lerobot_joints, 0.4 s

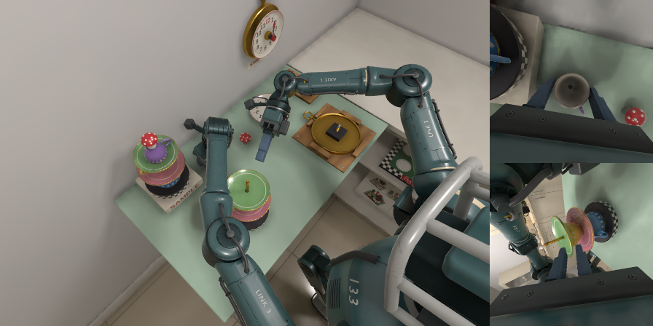R joints 112 42 -117 84 -10 72 -1, 462 -94 970, -32 81 -49, 17 -46 -87, 18. L joints 94 -11 -103 34 -89 73 46, 640 -49 836, 30 -1 -95, -2 -100 1, 66. Torso joints 264. Base. Camera 229 232 1608, 34 -38 -86, -73 -68 1
{"right_j1.pos": 111.6, "right_j2.pos": 42.1, "right_j3.pos": -117.3, "right_j4.pos": 83.9, "right_j5.pos": -10.4, "right_j6.pos": 71.9, "right_j7.pos": -1.2, "right_grip.pos": 16, "left_j1.pos": 93.7, "left_j2.pos": -11.2, "left_j3.pos": -103.0, "left_j4.pos": 34.3, "left_j5.pos": -88.9, "left_j6.pos": 72.5, "left_j7.pos": 45.9, "left_grip.pos": 60, "t1.pos": 264.4, "forward.pos": 0.0, "left.pos": 0.0, "turn_left.pos": 0.0}

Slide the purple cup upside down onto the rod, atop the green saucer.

{"right_j1.pos": 111.6, "right_j2.pos": 42.1, "right_j3.pos": -117.3, "right_j4.pos": 83.9, "right_j5.pos": -10.4, "right_j6.pos": 71.9, "right_j7.pos": -1.2, "right_grip.pos": 16, "left_j1.pos": 93.7, "left_j2.pos": -11.2, "left_j3.pos": -103.0, "left_j4.pos": 34.3, "left_j5.pos": -88.9, "left_j6.pos": 72.5, "left_j7.pos": 45.9, "left_grip.pos": 43, "t1.pos": 264.4, "forward.pos": 0.1, "left.pos": -0.1, "turn_left.pos": 0.0}
